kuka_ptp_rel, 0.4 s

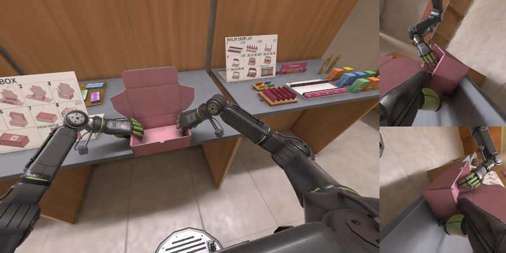R joints 50 35 -48 95 67 -66 -64, 559 -117 871, 53 -6 -84, -7 99 -11, 3, tips 20 50 122, 20 68 124, 3 67 124, -13 65 121, -28 67 109. L joints 48 32 -36 78 92 -74 -82, 559 137 871, 32 -25 -91, 15 97 -21, 19, tips 18 -44 123, 22 -79 125, 4 -76 125, -13 -74 121, -27 -75 109. Torso joints 385. Base. Camera 100 -18 1356, 68 -16 -71, -23 -97 0

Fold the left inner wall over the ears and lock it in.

R: PTP_REL {A1 0.00, A2 -0.01, A3 0.00, A4 0.04, A5 -0.05, A6 -0.02, A7 0.05}
R: GRIP(0.4)
L: PTP_REL {A1 4.88, A2 -1.83, A3 -3.46, A4 -4.40, A5 -1.07, A6 -6.28, A7 7.80}
L: GRIP(2.5)
L: SET_thumb({thumb_x -1.1, thumb_y 0.3, thumb_z 0.2})
